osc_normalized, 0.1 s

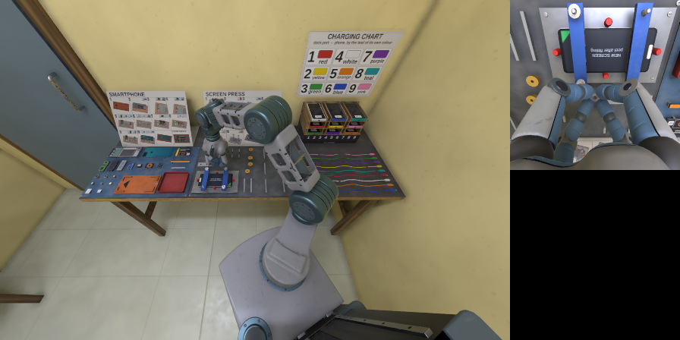R 568 43 86, 0 0 -100, 95 32 0, 12, tips 0 -16 156, 15 0 157, 0 15 156, -15 0 156. Base. Head -27 52. Camera 7 129 717, 55 -27 -79, -45 -89 0

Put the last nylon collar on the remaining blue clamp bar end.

[-0.097, 0.153, 0.002, -0.005, 0.001, 0.000, 0.88, 0.000, 0.000, 0.000, 0.000, 0.000, 0.000, 0.000, 0.000, 0.000, 0.000, 0.000, 0.000, 0.000, 0.000, 0.000, 0.000, 0.000]
